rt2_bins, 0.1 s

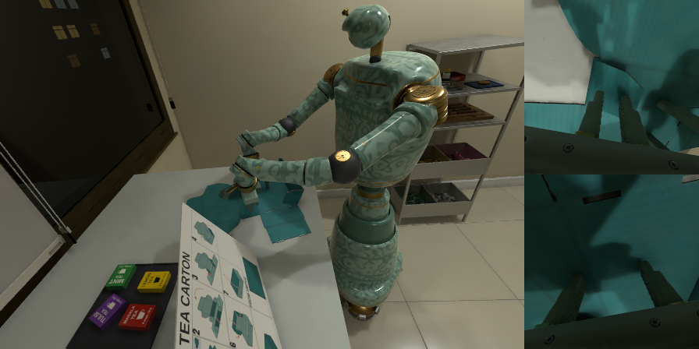R 533 -31 17, 0 32 -95, -100 -1 0, 70. L 593 83 42, -2 -32 -95, -2 -95 32, 21. Base. Camera 673 800 631, -16 -82 -54, -95 27 -13

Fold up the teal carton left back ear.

0 128 128 128 128 128 128 93 128 119 125 123 129 128 205 128 128 128
